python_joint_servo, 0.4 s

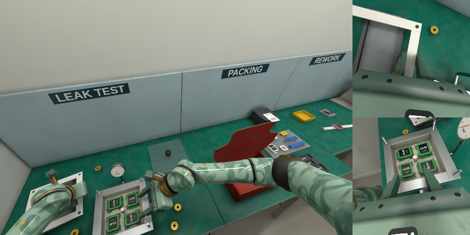R joints 45 33 -81 102 -123 40 -40, 364 21 101, 7 75 -66, 100 -7 3, 56. L joints 21 32 -37 96 32 -77 -111, 512 258 68, 58 7 -81, 14 -99 1, 22. Torso joints 429. Base. Camera 119 -27 677, 74 -25 -63, -32 -95 0
right.servo_j([0.790, 0.580, -1.417, 1.778, -2.143, 0.701, -0.700])
right.gripper.move(0.056)
left.servo_j([0.359, 0.563, -0.646, 1.682, 0.566, -1.338, -1.929])
left.gripper.move(0.022)
torso.move(0.429)
base.move(0.000, 0.000, 0.000)

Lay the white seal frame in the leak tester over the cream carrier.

right.servo_j([0.556, 0.748, -1.259, 1.731, -1.594, 0.342, -1.147])
left.servo_j([0.245, 0.563, -0.620, 2.063, 0.642, -1.716, -1.755])
left.gripper.move(0.012)
torso.move(0.430)
